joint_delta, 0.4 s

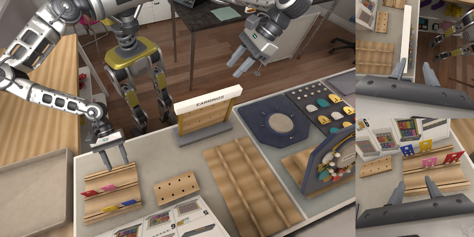R joints 28 70 -57 110 13 -55 85, 479 -386 893, 69 -24 -69, -36 -93 -4, 52. L joints 91 9 -66 31 101 -106 -92, 569 86 1126, -24 -44 -87, -88 48 0, 45. Torso joints 482. Base. Camera 786 -333 1491, -43 34 -83, 65 76 -3

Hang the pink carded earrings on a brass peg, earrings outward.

R481505485419395553575500 B500500500
